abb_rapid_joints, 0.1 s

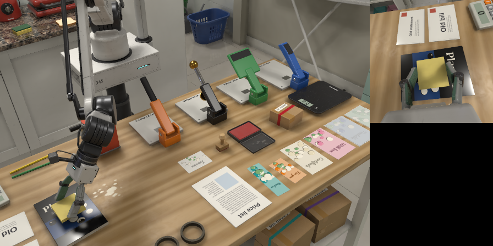R joints 27 58 132 -32 72 -116, 747 -501 48, 5 -59 -80, -100 -8 0, 74. Torso joints 374. Base. Camera 1580 -599 882, -68 43 -59, 56 82 -5
MoveAbsJ [26.6,58.5,131.7,-32.4,72.1,-115.9], vmax, fine, tool0;
g_MoveTo 73.9;
Set_torso [374.0];
Set_base [0.0,0.0,0.0];

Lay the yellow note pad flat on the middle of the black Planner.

MoveAbsJ [26.7,59.1,132.2,-32.4,72.2,-115.6], vmax, fine, tool0;
g_MoveTo 71.0;
Set_base [0.0,0.1,0.0];
